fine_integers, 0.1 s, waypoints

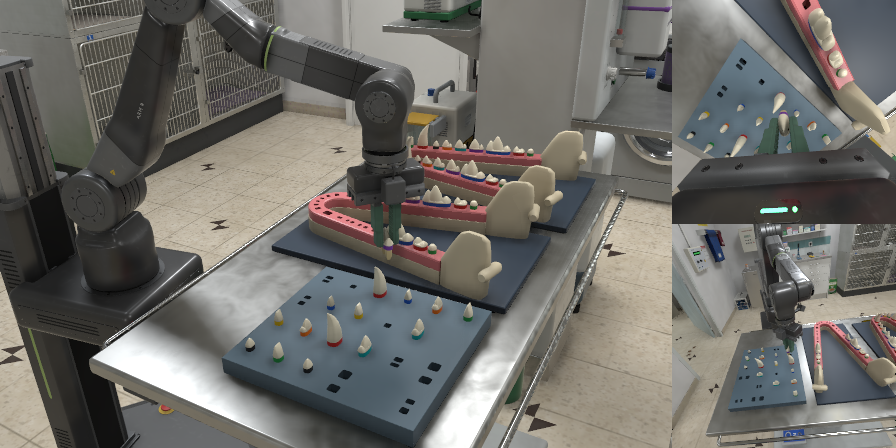R 624 -7 1003, 0 0 -100, 79 61 0, 15. Base. Camera 907 -880 1494, -35 82 -45, 93 37 -5
62364,-659,100312,13856,28171,-35,1469,0,0,0

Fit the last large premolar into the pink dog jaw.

56883,11805,99729,7669,30461,25,0,-2,-59,-2
